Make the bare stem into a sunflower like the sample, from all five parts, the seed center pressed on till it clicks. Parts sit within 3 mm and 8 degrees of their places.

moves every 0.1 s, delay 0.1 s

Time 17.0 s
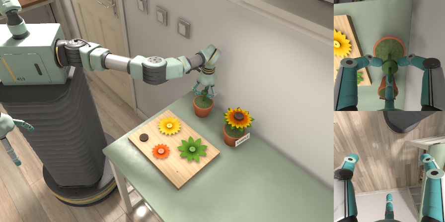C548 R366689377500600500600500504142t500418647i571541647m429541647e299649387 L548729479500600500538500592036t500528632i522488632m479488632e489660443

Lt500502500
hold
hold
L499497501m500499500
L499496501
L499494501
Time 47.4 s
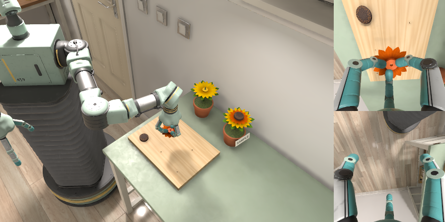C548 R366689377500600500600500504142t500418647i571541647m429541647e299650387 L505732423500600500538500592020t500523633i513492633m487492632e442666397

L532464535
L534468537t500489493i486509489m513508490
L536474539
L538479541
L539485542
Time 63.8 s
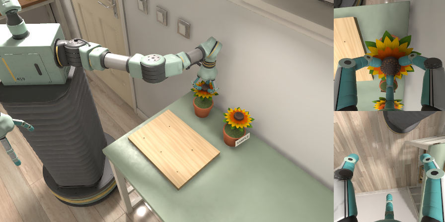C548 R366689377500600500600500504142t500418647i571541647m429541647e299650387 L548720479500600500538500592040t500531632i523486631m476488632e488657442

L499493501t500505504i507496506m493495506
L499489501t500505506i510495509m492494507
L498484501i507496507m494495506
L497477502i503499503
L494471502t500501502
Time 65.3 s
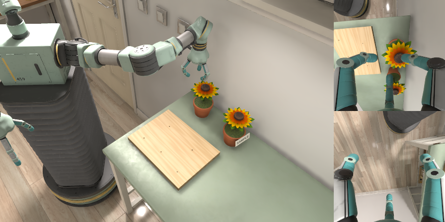C548 R366689377500600500600500504142t500418647i571541647m429541647e299650387 L535697480500600500538500592059t500538640i533481640m467482639e481641435

hold
hold
hold
hold
hold
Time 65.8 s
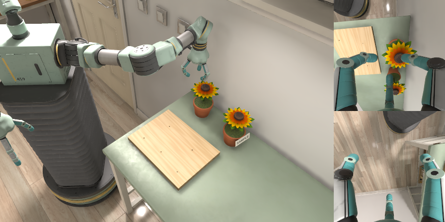C548 R366689377500600500600500504142t500418647i571541647m429541647e299650387 L535697479500600500538500592059t500538640i533481640m467482639e481641435

hold
hold
hold
hold
hold
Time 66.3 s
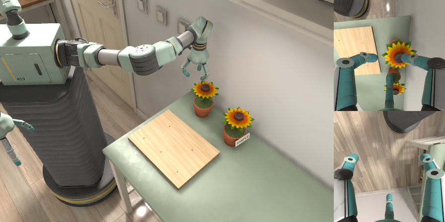C548 R366689377500600500600500504142t500418647i571541647m429541647e299650387 L535697480500600500538500592059t500538640i533481640m467482639e481641436

done
